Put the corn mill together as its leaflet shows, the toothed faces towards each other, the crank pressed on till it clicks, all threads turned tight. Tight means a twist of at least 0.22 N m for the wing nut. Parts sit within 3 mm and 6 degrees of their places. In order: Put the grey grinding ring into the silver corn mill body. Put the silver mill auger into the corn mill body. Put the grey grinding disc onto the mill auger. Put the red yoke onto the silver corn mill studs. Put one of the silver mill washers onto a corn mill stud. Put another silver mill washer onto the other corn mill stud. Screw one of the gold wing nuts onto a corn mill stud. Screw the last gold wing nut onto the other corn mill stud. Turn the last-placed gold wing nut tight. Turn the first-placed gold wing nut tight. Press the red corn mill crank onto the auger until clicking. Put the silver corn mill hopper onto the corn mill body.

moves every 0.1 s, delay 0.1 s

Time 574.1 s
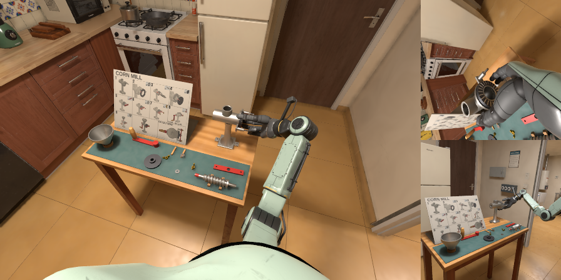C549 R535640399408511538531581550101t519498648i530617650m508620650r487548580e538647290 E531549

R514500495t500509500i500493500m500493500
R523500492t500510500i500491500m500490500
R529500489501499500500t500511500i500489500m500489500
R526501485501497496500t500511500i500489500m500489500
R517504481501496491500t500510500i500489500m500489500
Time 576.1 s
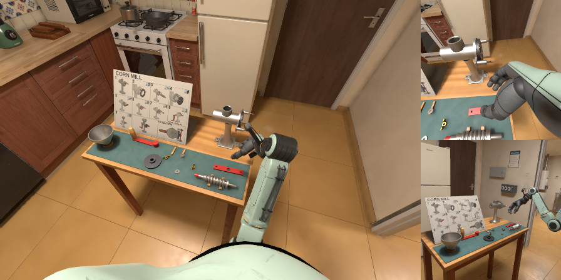C549 R527653364445582515556523579054t519520649i530593650m508593650r487548580e521661271 E531549

R482504486502493484500
R482504486503493485500
R482504486503493485500
R481504486503493484500
R481504487503493484500
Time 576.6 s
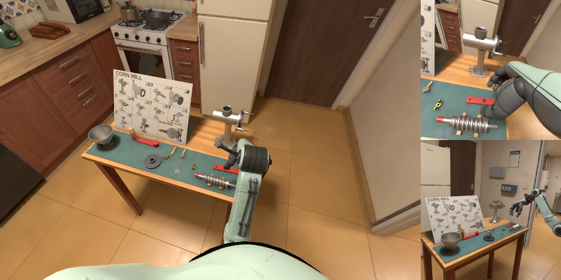C549 R518656356471595514549502587054t519520649i530593650m508593650r487548580e511664260 E531549

R481504487502493485500
R481504487502493485500
R481503487503493485500
R482503488503493486500
R485506490502494488500
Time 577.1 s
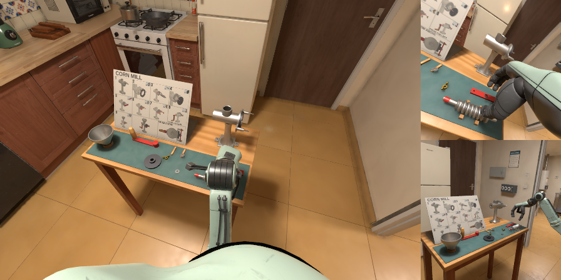C549 R509658349498598518535484592054t519520649i530593650m508593650r487548580e507666247 E531549

R489509492501496491500
R494511496501498496500
R498511499
R500507500500500500500
hold
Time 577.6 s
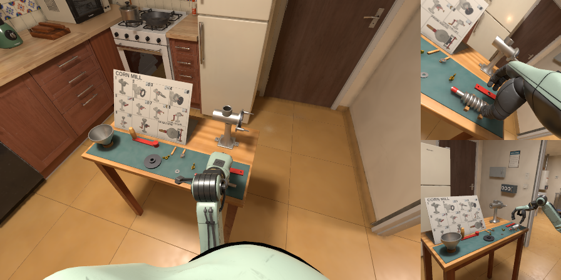C549 R506663346506598519530480593054t519520649i530593650m508593650r487548580e507667240 E531549

hold
hold
hold
R500506500
R500513500
R500519500
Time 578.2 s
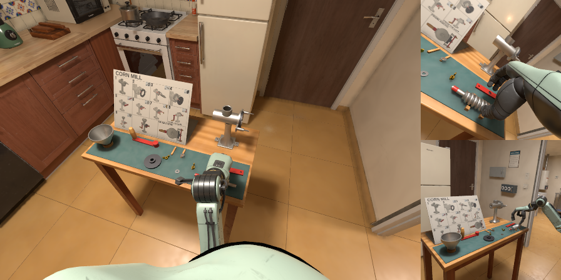C549 R506666347506598519530480593054t519520649i530593650m508593650r487548580e507667237 E531549

R500522500
R500521500501500500500
R500517500
R500513500
R500510499
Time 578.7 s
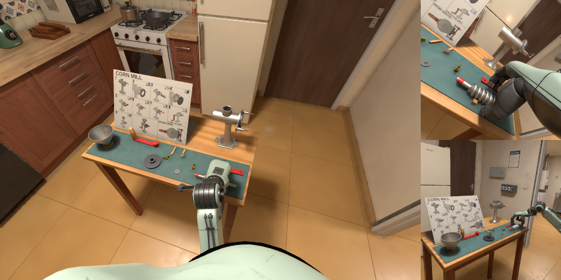C549 R506676347506598520530479593054t519520649i530593650m508593650r487548580e508667231 E531549

R500506500
hold
hold
Rt500504500i500497500m500497500
Rt500506500i500496500m500495500
Ri500495500m500495500
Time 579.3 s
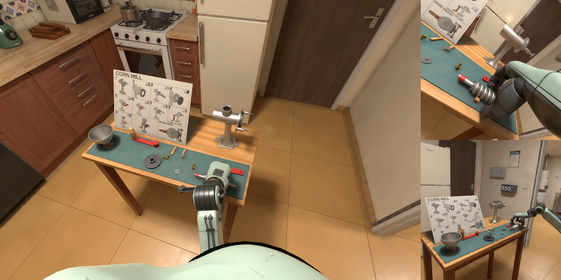C549 R506677347506598520530479593052t519520649i530591650m508591650r487548580e508667230 E531549

Rt500505500i500496500m500495500
Rt500504500i500496500m500495500
Rt500504500i500496500m500495500
Rt500504500i500496500m500495500
Rt500504500i500496500m501500500
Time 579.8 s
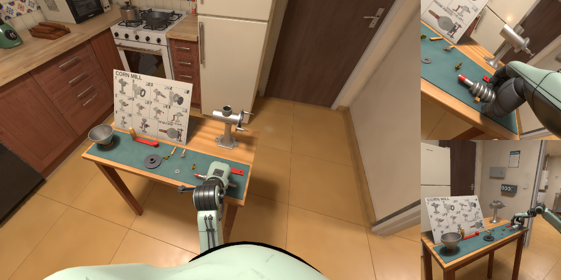C549 R506677347506598520530479593037t520528649i530584650m508584650r487548580e508667230 E531549

Rt500504500i500496500m500501500
Rt500505499i500498500m500496499
Rt501519495i499491498m499489497r500500497
Rt503532489i498484495m499483494r500500496
Rt504536487i498482494m499482493
Rt504537487i498481495m499481493r500500497
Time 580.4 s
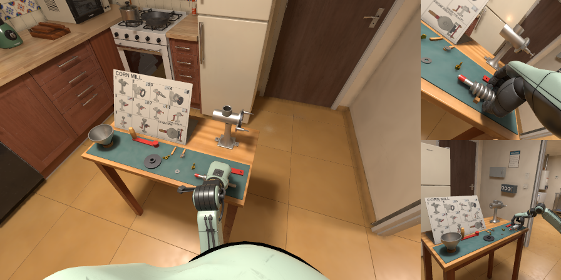C549 R506678347506598520530479593031t519531648i530582650m508582650r487548577e508667230 E531549

Rt504536487r500500497
Rr500500497
Ri498482494r500500497
R500497499r500501497
R500493499
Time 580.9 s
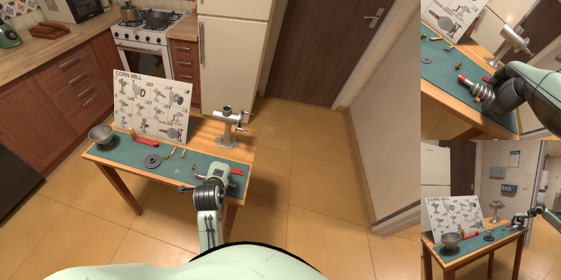C549 R506677347506598520530479593031t519531649i530581650m508581650r487549572e508667230 E531549

R500484500r500501497
R500475500
R507470503
R519471510499500500500t504537486r500502499
R531477516
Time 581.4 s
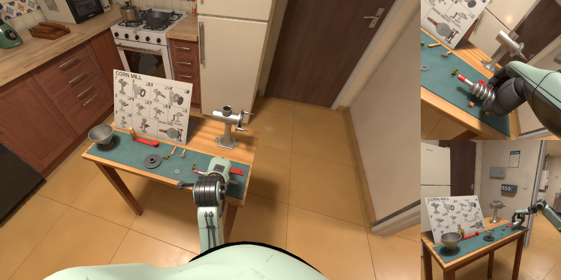C549 R509667348506598520530479593031t520531649i530581650m508581650r487550569e507667239 E531549

R540485520499501500500
R544489522499501500500
R544489523499500500500
R544489523
R543489523499501499500
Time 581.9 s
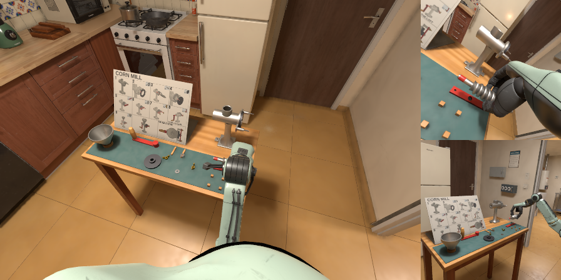C549 R531660360505598517530482594031t520531649i530581650m508581650r487552568e511665258 E531549

R542487525499501499500
R540485526
R538483528499500499500
R534480531499500500500
R528476533
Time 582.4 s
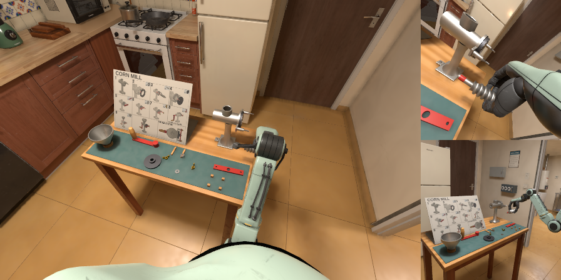C549 R554654375506599514530485594030t520531649i530581650m508581650r487552568e524657279 E531549

R522473533500501500500
R512474531500500501500
R503477526
R495484517500500500500
R490492509
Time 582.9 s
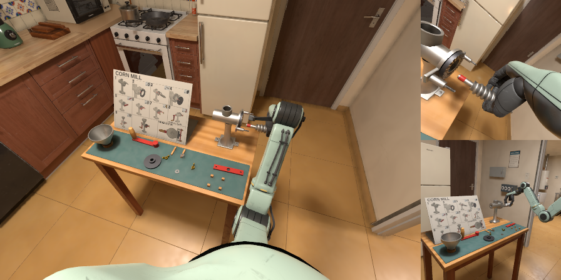C549 R562642391504599513530487594030t520531649i530581650m508581650r487552568e530646295 E531549

R491497503
R495498500
hold
R500497500501500500500
hold
